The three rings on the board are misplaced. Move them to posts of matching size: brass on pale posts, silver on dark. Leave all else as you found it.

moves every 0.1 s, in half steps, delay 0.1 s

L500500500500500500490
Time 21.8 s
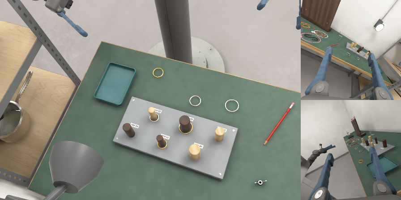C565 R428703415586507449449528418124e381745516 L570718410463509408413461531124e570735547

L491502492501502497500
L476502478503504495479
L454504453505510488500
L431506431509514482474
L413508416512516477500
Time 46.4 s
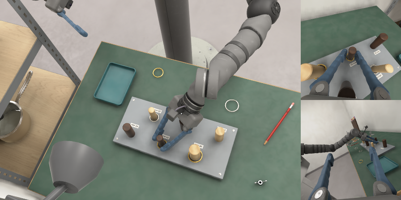C565 R428703415586507449449528418124e381745516 L474749322443568455441504581028e559719418

L505516494
L501522497
L498522501
L497522505502500499500
L493522511
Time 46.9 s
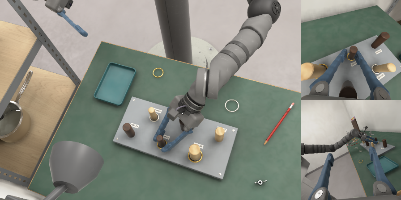C565 R428702415586507449449528418124e381745516 L474750321442567454441505581027e559720419

L491520513
L491512513502500499500
L490504514503500501506
L488500516
hold
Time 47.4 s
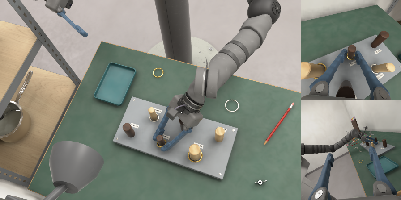C565 R428703414586507449449528418124e381745516 L474751322443568454441505580030e559720419

L488500514
L488500514
hold
hold
hold
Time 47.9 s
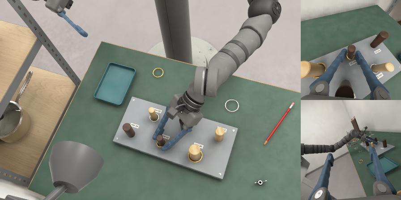C565 R428703415586507449449528418124e381745517 L473751323443568454440505580036e559720420

L490500509503502501500
hold
hold
L490504509505502503500
L490506509508502506489
hold
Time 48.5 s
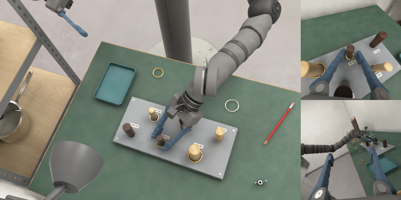C565 R428703415586507449449528418124e381745516 L473751323442568455440502580036e559720419

hold
hold
hold
L493502504
L499498496
L501484496e494492494
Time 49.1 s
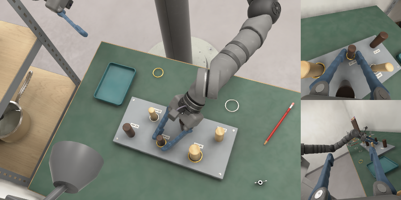C565 R428703415586507449449528418124e381745516 L474751323441568456441501581031e559720419

L501466496
L501438497
L501418497
L500406500
L498406501
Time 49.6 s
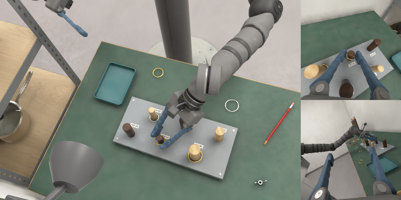C565 R428703415586507449449528418124e381745516 L474738322441568457441500581031e560715416

L485424507500502500500
L464448513500504500500
L429472526500506500500e462492487
L402488535500508500500e444500488
L389502541500508500500e435506493
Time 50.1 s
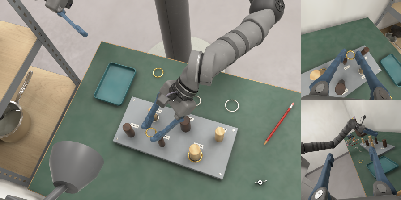C565 R428703415586507449449528418124e381745516 L464728325440568459443500582031e556710412

L395512539500508500500e438508496
L421520529e452512500
L448522520500504500500
L474516510
hold
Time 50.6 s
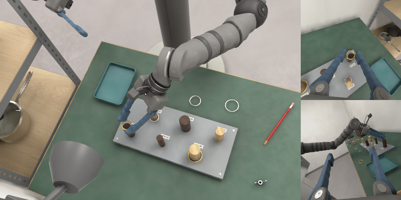C565 R428703415586507449449528418124e381745516 L448731331438568461447500585031e547711412

hold
hold
hold
L498506501514500491500
L499510503524500484500e479434467
L498510501524500484500e481434466
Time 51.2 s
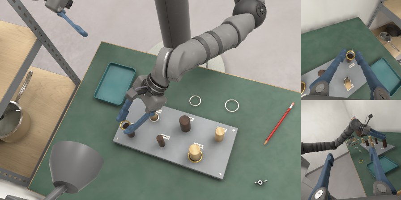C565 R428703415586507449449528418124e381745516 L448732332439571464447498585031e545708410

L503512501
L503516501
L500518500
L500516500
L500512500499500498510
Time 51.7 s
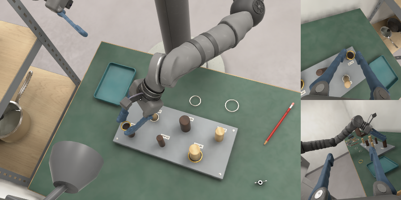C565 R428703415586507449449528418124e381745516 L448735332444577470447494584031e543704408

hold
hold
hold
hold
hold
L500478500
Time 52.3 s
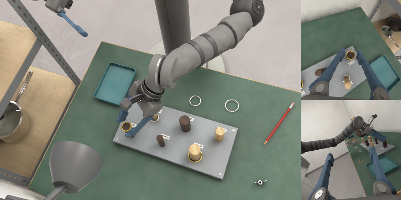C565 R428703415586507449449528418124e381745516 L448736332445578470446495584041e543704408

L503458501499500503486
L513450507497500503500
L526458517494498508500
L551472535486496515500
L572484549479494521500
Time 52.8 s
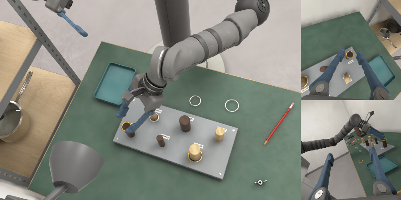C565 R428703415586507449449528418124e381745516 L453728335441573465445496584027e550704408

L582498556476494524500e615594575
L580508555477496522500e601592584
L559518542484498517500e573574574
L540520527489498512500
L519516513
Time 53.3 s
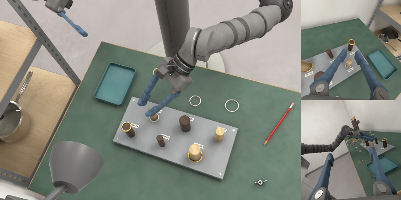C565 R428703415586507449449528418124e381745516 L466729344434560454443500582027e570721423

L508508506
hold
hold
hold
L498518501
L498536501497500499500
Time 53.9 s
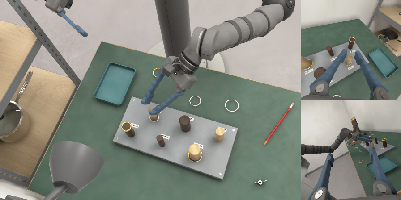C565 R428703415586507449449528418124e381745516 L467730345433559454443500582027e571722425

L498564501497500497500
L501582497494498495500
L503586495
L505578494497500497500
L505558494497500499500
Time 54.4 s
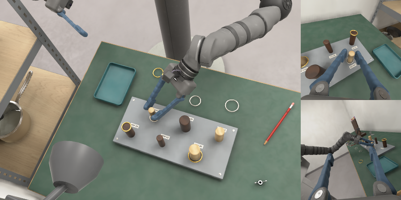C565 R428703415586507449449528418124e381745516 L467744344435559452442503582027e570728430

L503542497
L502530499
L499522503
L496524508
L493522511
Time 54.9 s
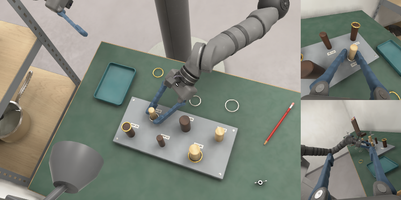C565 R428702415586507449449528418124e381745516 L467750344434558451443504582027e570730432

L491518513
L491510511502500499505
L490504514
L490500516
R500500500
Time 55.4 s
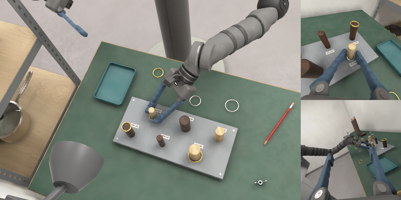C565 R428703415586507449449528418124e381745516 L467750345435558451442504582033e569731432

hold
hold
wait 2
L490504509505502503500
L490506509510502505500
L492508509
